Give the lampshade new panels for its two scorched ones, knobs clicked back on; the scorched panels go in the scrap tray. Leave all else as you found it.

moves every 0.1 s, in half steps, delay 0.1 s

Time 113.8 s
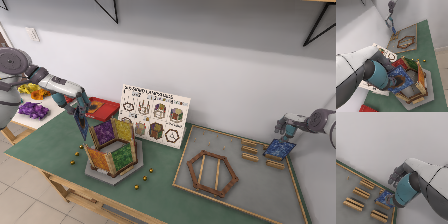C538 R649634378503599511533489594034t521530653i534586655m509585655e595539256 L414601371508600502403509480000t521453653i533433654m509434654e330620302

R548506506
R523502502
R507500499
hold
hold
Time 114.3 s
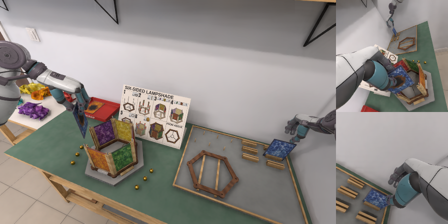C538 R659634379504599511533489594034t521530653i534586655m509585655e593542260 L414599371508600502402509480000t521453653i533433654m509434654e330620303

R497518503496500498500t500502500i500498500m500498500 L481500511503496497500
R493538504490500498500t500505500i500495500m500494500 L457500527506488492500
R493552504492500497500i500495500 L430502542510480487500
R496556501t500504500i500495500m500494500e488524526 L413502552513476484500t501484495m499509496
R499560498t500504500i500495500m500494500e485530526 L404500554515474484500e469516445
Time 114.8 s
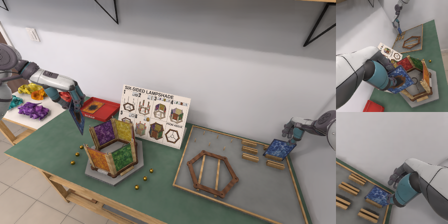C538 R658643379505600506533493594025t521535653i534581655m509580655e591546265 L404599378515599508406517470000t521453653i533433654m509434654e323621295

R500560500t500504500i500495500m500494500 L405502555517474483500e477520446
R500556500t500504500i500495500m500494500 L412512563517472483500e488524449
R500542500t500504500i500494500m500494500 L421518571517470483500e502524456
R501520502t500504500i500494500m500494500 L435528577517470483500e520526465
Rt500504500i500494500m500494500 L450540583517470483500
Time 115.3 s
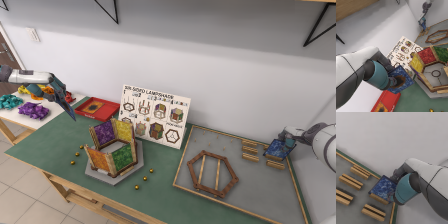C538 R658656379506600506533492594011t522540653i534573655m509571655e588554270 L380601395526592527421537451000t521452653i533433654m509434655e322627283

Rt500504500i500494500m500494499 L469554587515472484500
Rt500504500i500494500 L492558589517474486500
Rt500505500m500499500 L509566587515474487500
Rt500506498i499497498m499497498 L521570585514476488500
Rt501512496i498495497m499493497 L529570583514478488500
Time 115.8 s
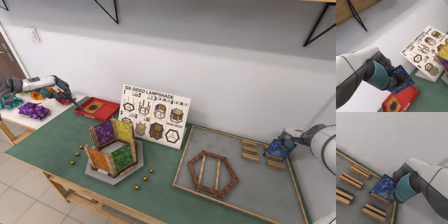C538 R658656379506600506533492594001t522544654i534566655m509566655e588554270 L375616419531584545441554440000t521452653i533433654m509434655e337634282

Rt502517493i498493496m499491495 L532568583514478488500
Rt502516494 L532568583512478490500
Rt502516494i498492497m499491495 L532568583512480490500t500484494e552502521
Rm499491496 L532570583514480488500e525494523
L531570582514478488500e509488529
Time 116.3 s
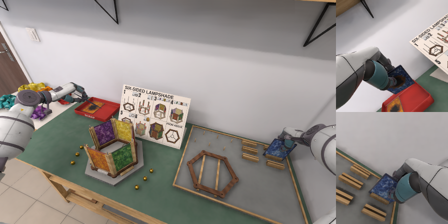C538 R658657379506600506533492594000t522546652i534565654m509565654e588554270 L382634443530575559459566437000t521452653i533433654m509434655e352636288

R499492498 L531572582512478490500e516484537
R499482498 L531566582512480490500e525480547
R502472499 L529564570511484491500
R500468500 L525564560508486493500
R500464500498500501500 L521556548505490496500
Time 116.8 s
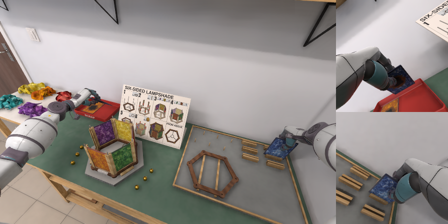C538 R658652379506600506533492594000t522546653i533565654m510565654e590550267 L388652464526566571476575439000t521452653i533433654m509434655e360631300

R500466500 L517550535
R500480500 L510546515
R498492501 L505540493
L497534481
L494530481
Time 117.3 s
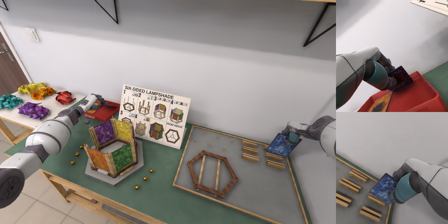C538 R658647379505600505533493594000t522546653i533565654m510565654e591547266 L391664469525564573479577439000t521453653i533433654m509434655e370629304

L495518488
L499508496
Lt500483494i500505498
hold
L500502500m499508496
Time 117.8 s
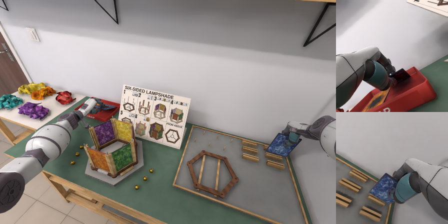C538 R658647379505600505533493594000t522546653i533565654m510565654e591547266 L390667467525564573479577439000t521454653i534434654m509434654e371630303

R486496499500498500500 Lt500492497i499502499m500504498
R465490499500492500500 Lt500501500i499500500m500500501
R439482500500484500500 Li499499500m500499500
R414474498500478500500
R398472495500476500500t501516495i499493498m498491496e518464453 Lt500500499i500498500m500499499
